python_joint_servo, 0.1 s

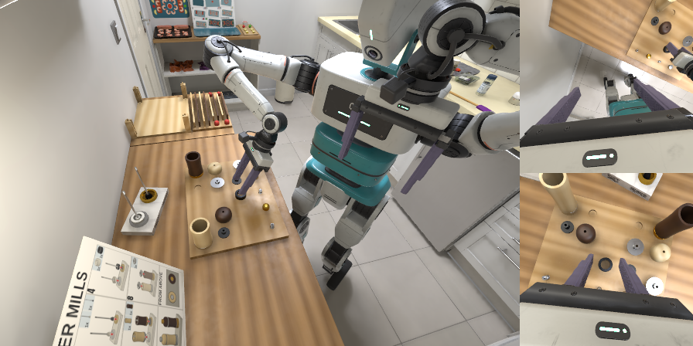R joints 110 45 -123 137 -118 80 122, 397 -221 87, 40 -19 -90, -43 -90 0, 62. L joints 145 34 -106 102 137 -98 65, 346 139 382, 0 0 -100, 0 -100 0, 128. Torso joints 393. Base. Camera 774 202 719, -53 -46 -71, -69 73 4
right.servo_j([1.921, 0.778, -2.148, 2.398, -2.057, 1.395, 2.132])
right.gripper.move(0.062)
left.servo_j([2.531, 0.600, -1.844, 1.781, 2.389, -1.714, 1.130])
left.gripper.move(0.128)
torso.move(0.393)
base.move(0.000, 0.000, 0.000)

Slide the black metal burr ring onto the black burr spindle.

right.servo_j([1.912, 0.777, -2.152, 2.398, -2.068, 1.393, 2.137])
